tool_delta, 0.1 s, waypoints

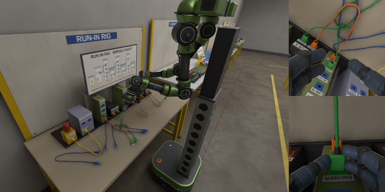R 21 740 1362, -10 99 4, -54 -2 -84, 15, tips 0 -16 144, 12 16 146, -12 17 146. L -116 600 855, -29 91 30, -19 26 -95, 31, tips 0 24 145, 12 -23 147, -12 -23 146. Base. Camera 843, 2 50 87, 100 -5 0

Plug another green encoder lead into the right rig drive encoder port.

R499500500500500500486t500501500i500499500m500499500 L501499499500500500499t500500500i500500500m500500500 B500500500
